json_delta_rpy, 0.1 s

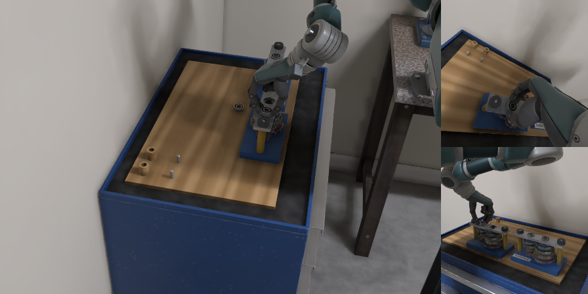R 420 -88 124, 0 0 -100, 96 -29 1, 22, tips 15 28 124, 24 65 125, 6 66 126, -10 43 56, -22 41 51. Base. Camera 334 950 831, 14 -77 -62, -98 -21 3

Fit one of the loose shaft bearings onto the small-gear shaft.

{"arm": {"grip": 0.25}}
